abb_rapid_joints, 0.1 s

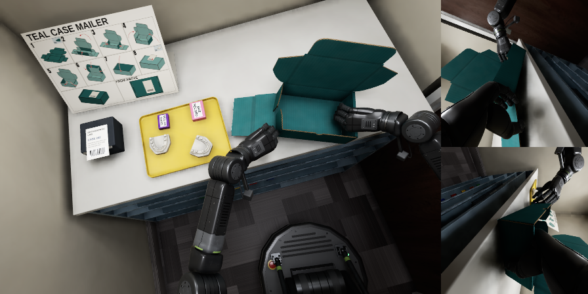R joints 25 18 -25 88 52 -53 -92, 566 -96 890, 74 2 -68, -5 100 -3, 9, tips 18 32 126, 20 55 124, 4 58 124, -12 55 121, -28 62 109. L joints 20 38 -23 96 74 -49 -74, 516 192 907, 55 -9 -83, -18 96 -23, 39, tips 15 -21 124, 22 -73 126, 4 -75 126, -12 -74 122, -27 -76 109. Torso joints 378. Base. Camera 235 285 1704, 33 5 -94, -14 -99 -10
T_ROB_R: MoveAbsJ [25.4,18.0,-25.3,87.9,51.7,-52.5,-92.2], vmax, fine, tool0;
T_ROB_R: g_MoveTo 9.1;
T_ROB_R: Set_thumb [18.2,32.2,125.8];
T_ROB_R: Set_index [20.3,54.7,123.8];
T_ROB_R: Set_middle [4.0,58.0,124.0];
T_ROB_R: Set_ring [-12.4,54.7,121.1];
T_ROB_R: Set_little [-27.7,61.7,108.8];
T_ROB_L: MoveAbsJ [20.2,37.6,-23.3,96.1,73.6,-48.8,-74.1], vmax, fine, tool0;
T_ROB_L: g_MoveTo 38.6;
T_ROB_L: Set_thumb [15.3,-20.5,124.5];
T_ROB_L: Set_index [21.8,-72.8,125.5];
T_ROB_L: Set_middle [3.9,-75.4,125.7];
T_ROB_L: Set_ring [-12.3,-73.9,121.7];
T_ROB_L: Set_little [-27.4,-75.8,109.5];
Set_torso [377.6];
Set_base [0.0,0.0,0.0];

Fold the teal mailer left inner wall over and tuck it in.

T_ROB_R: MoveAbsJ [25.0,18.3,-25.4,87.5,53.7,-51.7,-94.5], vmax, fine, tool0;
T_ROB_R: g_MoveTo 0.0;
T_ROB_R: Set_thumb [16.1,51.1,119.3];
T_ROB_R: Set_index [20.3,52.3,122.9];
T_ROB_R: Set_middle [4.1,57.8,123.9];
T_ROB_R: Set_ring [-12.4,54.6,121.2];
T_ROB_R: Set_little [-27.8,61.7,108.8];
T_ROB_L: MoveAbsJ [20.6,40.5,-21.6,98.9,75.2,-50.9,-71.9], vmax, fine, tool0;
T_ROB_L: g_MoveTo 38.9;
T_ROB_L: Set_thumb [15.2,-20.7,124.4];
T_ROB_L: Set_index [21.4,-72.3,125.5];
T_ROB_L: Set_middle [3.9,-76.6,126.1];
T_ROB_L: Set_ring [-12.2,-73.8,121.7];
T_ROB_L: Set_little [-27.3,-75.6,109.5];
Set_base [0.1,0.1,0.0];
